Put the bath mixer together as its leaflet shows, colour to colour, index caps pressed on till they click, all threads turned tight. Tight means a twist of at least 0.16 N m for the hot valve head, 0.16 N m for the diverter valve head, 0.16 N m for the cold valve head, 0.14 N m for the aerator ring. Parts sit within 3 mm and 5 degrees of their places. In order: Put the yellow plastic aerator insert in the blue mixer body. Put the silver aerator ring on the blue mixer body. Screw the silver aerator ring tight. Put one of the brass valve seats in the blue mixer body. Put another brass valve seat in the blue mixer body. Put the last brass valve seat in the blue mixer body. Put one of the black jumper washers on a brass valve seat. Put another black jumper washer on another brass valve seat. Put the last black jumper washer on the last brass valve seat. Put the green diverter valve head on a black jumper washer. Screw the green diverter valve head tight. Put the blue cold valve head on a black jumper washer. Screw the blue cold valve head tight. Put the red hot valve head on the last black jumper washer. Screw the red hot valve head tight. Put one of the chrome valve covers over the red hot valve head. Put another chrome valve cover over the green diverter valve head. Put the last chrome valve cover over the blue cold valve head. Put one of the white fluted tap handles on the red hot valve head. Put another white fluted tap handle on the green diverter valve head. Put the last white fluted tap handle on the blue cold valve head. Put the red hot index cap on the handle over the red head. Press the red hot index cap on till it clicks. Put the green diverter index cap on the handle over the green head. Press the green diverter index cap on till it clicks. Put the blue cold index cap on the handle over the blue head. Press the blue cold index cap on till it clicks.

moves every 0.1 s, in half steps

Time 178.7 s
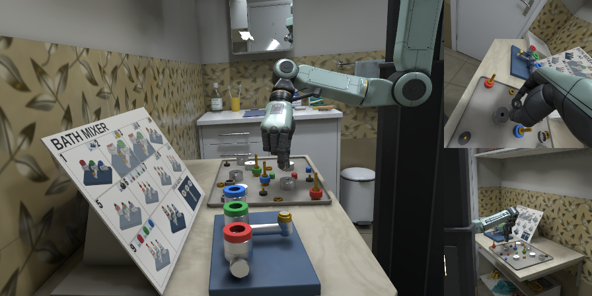C513 R538562455500600501462501407016t519531648i520578650m508555576r487552568e628521472

R490486394497464499500
R490488394497464499500
R485488393498464501500
R483488394496464502500
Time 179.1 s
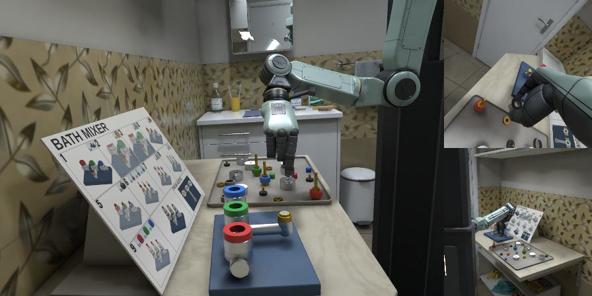C513 R536559431500600502490502401016t519531648i520578650m508555576r487552568e618519469

R484490391496464500500
R483490392497464499500
R479490394498464501500
R478492396498464501500
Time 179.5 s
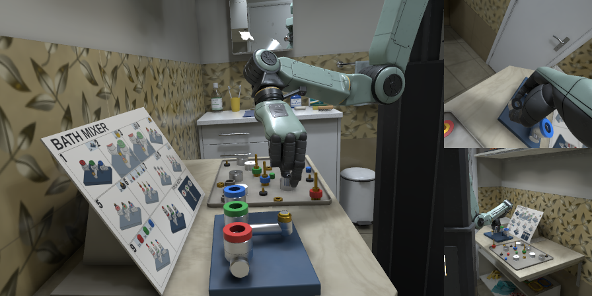C513 R532557408500600501518501402016t519531648i520578650m508555576r487552568e603515461

R475494400497464499500
R475494411497464499500
R476498428498466501500
R478502448498470501500
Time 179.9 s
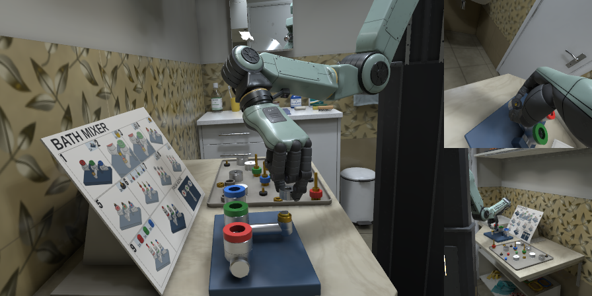C513 R527557388500600501544500410016t519531648i520578650m508555576r487552568e587507449

R482504468498476501500
R489504483498484501500
R495502493
hold
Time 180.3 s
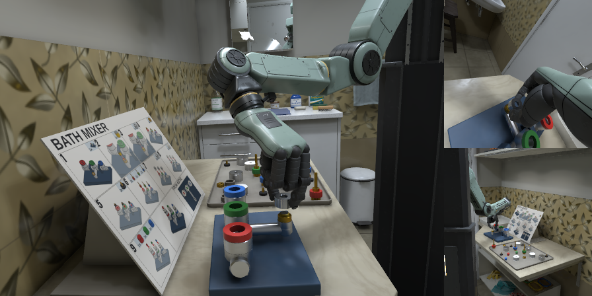C513 R525558384500600500556500417016t519531648i520578650m508555576r487552568e580501444

hold
hold
hold
R500512500
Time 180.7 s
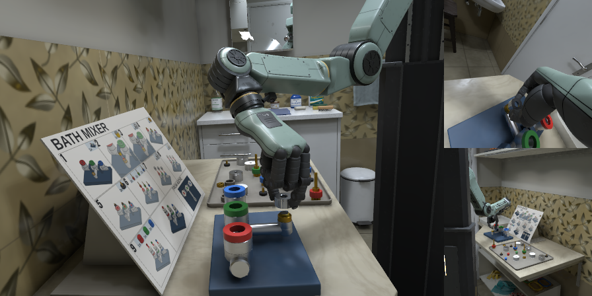C513 R525558384500600500555500417016t519531648i520578650m508555576r487552568e580501444

R501524502
R503520501t502510498
R500512500
R500508500
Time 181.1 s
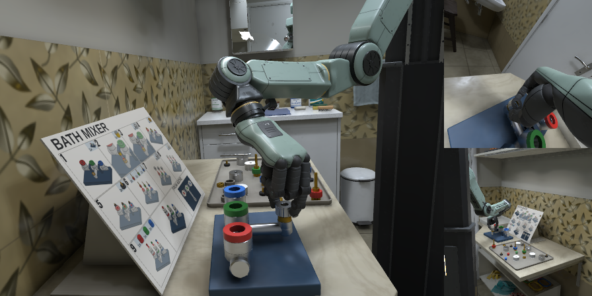C513 R525562384500600500555500417016t520531648i520578650m508555576r487552568e580502444

R500506500
R500506500
R500504500
hold
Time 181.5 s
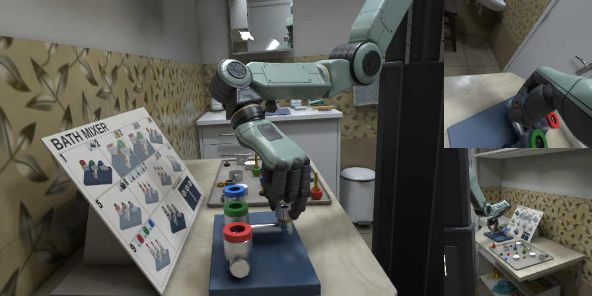C513 R525563384500600500555500417016t520531648i520578650m508555576r487552568e580502444

hold
R500500500500536500500t501513497i502487496
R500502500500572500500t501514497i502486496
R501500502500582500500t501516497i502485496
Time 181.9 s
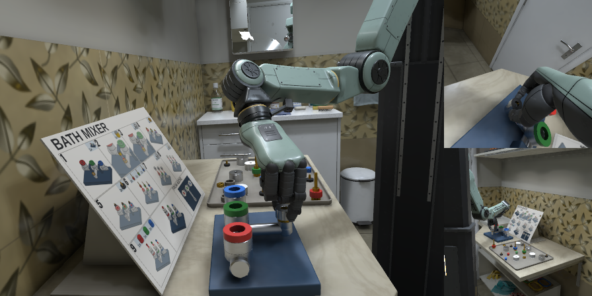C513 R525563384500600500524500403015t519532648i520578650m508555576r487552568e587507448

R501500502500580500500
R500500500500576500500
R500502500499570503500t503514497
R502502499499566503500t503512497i502486496
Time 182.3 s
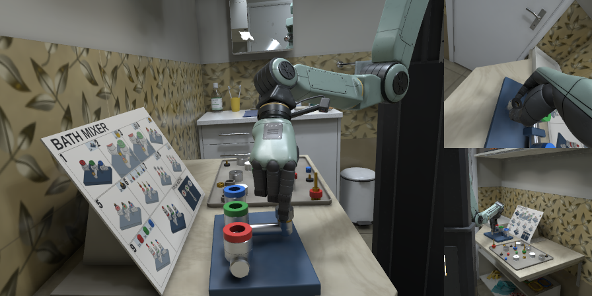C513 R524563384500600500468500405015t519532649i520578650m508555576r487552568e603515454

R503502501501564502500t502511497i502487497
R501502502500562500500i502488497
R500502500500558500500i502487497
R502502499501556502500t502512497i502486496
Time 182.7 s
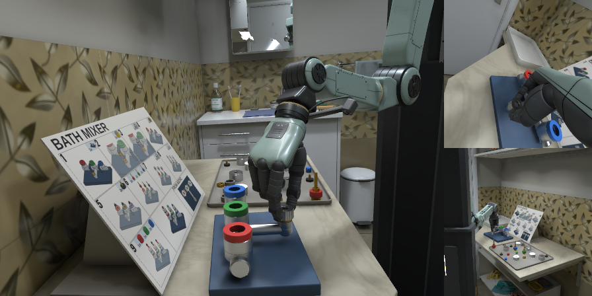C513 R524563384501600500429500430016t519532648i521578650m508555576r487552568e612517456

R503502501501558502500t502514497i502485496
R503502501500558500500i502485496
R502502499502558499500i502484496
R502502499502558499500t503514497
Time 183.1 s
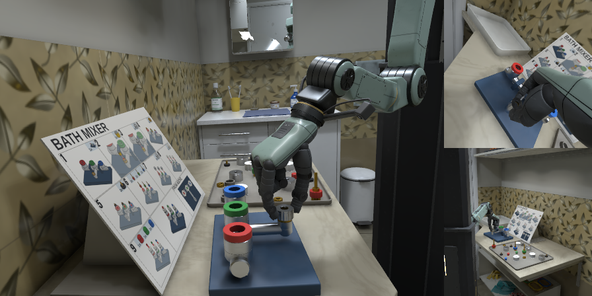C513 R524563384500600499406500467015t519532648i520578650m508555576r487552568e616518455

R502502499503560501500
R503502501503564501500t502513497i502486496
R502502499502566499500t502512497i502487496
R502502499502568499500t502510498i502488497
